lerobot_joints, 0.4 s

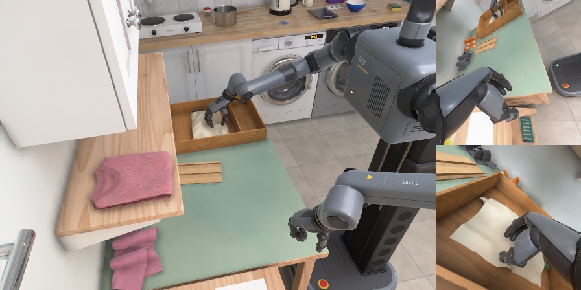R joints -4 54 -12 98 42 -43 17, 533 -448 849, 2 0 -100, 100 1 2, 35, tips 17 21 123, 26 73 125, 6 73 125, -15 73 121. L joints 12 104 -34 135 96 -41 -27, 393 296 962, -10 19 -98, -43 88 21, 43, tips 17 -17 124, 26 -77 125, 6 -76 125, -13 -40 67. Torso joints 736. Base. Camera 681 720 1699, -9 -76 -64, -99 16 -5
{"right_j1.pos": -4.4, "right_j2.pos": 54.5, "right_j3.pos": -12.2, "right_j4.pos": 97.7, "right_j5.pos": 41.7, "right_j6.pos": -43.4, "right_j7.pos": 16.7, "right_grip.pos": 37, "right_thumb_x.pos": 16.6, "right_thumb_y.pos": 21.0, "right_thumb_z.pos": 123.4, "right_index_x.pos": 25.9, "right_index_y.pos": 72.5, "right_index_z.pos": 124.9, "right_middle_x.pos": 5.6, "right_middle_y.pos": 72.9, "right_middle_z.pos": 124.9, "right_ring_x.pos": -14.9, "right_ring_y.pos": 73.1, "right_ring_z.pos": 120.8, "left_j1.pos": 11.5, "left_j2.pos": 103.7, "left_j3.pos": -34.1, "left_j4.pos": 135.3, "left_j5.pos": 96.0, "left_j6.pos": -41.3, "left_j7.pos": -26.8, "left_grip.pos": 45, "left_thumb_x.pos": 16.7, "left_thumb_y.pos": -17.1, "left_thumb_z.pos": 123.7, "left_index_x.pos": 26.2, "left_index_y.pos": -76.5, "left_index_z.pos": 125.0, "left_middle_x.pos": 5.6, "left_middle_y.pos": -76.2, "left_middle_z.pos": 124.9, "left_ring_x.pos": -13.1, "left_ring_y.pos": -40.2, "left_ring_z.pos": 66.8, "t1.pos": 735.7, "forward.pos": 0.0, "left.pos": 0.0, "turn_left.pos": 0.0}

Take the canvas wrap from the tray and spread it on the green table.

{"right_j1.pos": -4.5, "right_j2.pos": 54.2, "right_j3.pos": -12.4, "right_j4.pos": 97.5, "right_j5.pos": 41.4, "right_j6.pos": -43.1, "right_j7.pos": 16.7, "right_grip.pos": 37, "right_thumb_x.pos": 16.8, "right_thumb_y.pos": 21.3, "right_thumb_z.pos": 123.5, "right_index_x.pos": 25.6, "right_index_y.pos": 72.3, "right_index_z.pos": 124.8, "right_middle_x.pos": 5.6, "right_middle_y.pos": 73.0, "right_middle_z.pos": 124.8, "right_ring_x.pos": -14.6, "right_ring_y.pos": 72.4, "right_ring_z.pos": 120.8, "left_j1.pos": 11.5, "left_j2.pos": 103.7, "left_j3.pos": -34.2, "left_j4.pos": 135.3, "left_j5.pos": 96.0, "left_j6.pos": -41.3, "left_j7.pos": -26.8, "left_grip.pos": 44, "left_thumb_x.pos": 16.8, "left_thumb_y.pos": -16.8, "left_thumb_z.pos": 123.7, "left_index_x.pos": 26.0, "left_index_y.pos": -77.0, "left_index_z.pos": 124.9, "left_middle_x.pos": 5.6, "left_middle_y.pos": -76.1, "left_middle_z.pos": 125.0, "left_ring_x.pos": -13.2, "left_ring_y.pos": -40.0, "left_ring_z.pos": 66.7, "t1.pos": 735.7, "forward.pos": 0.0, "left.pos": 0.0, "turn_left.pos": 0.0}
